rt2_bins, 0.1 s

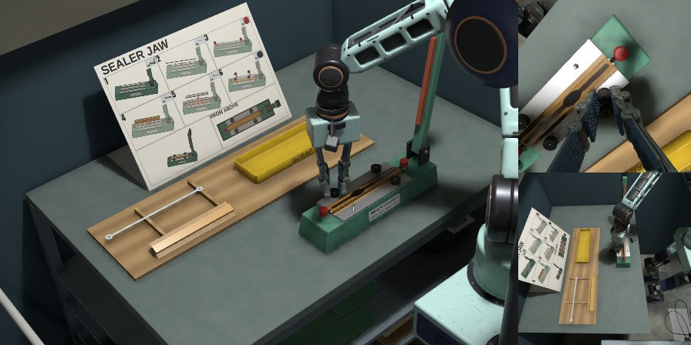R 460 14 91, 1 0 -100, 47 88 0, 19. Base. Camera -523 875 1151, 65 -45 -61, -61 -79 -8

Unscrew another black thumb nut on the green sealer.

0 128 128 128 128 129 107 234 128 128 128
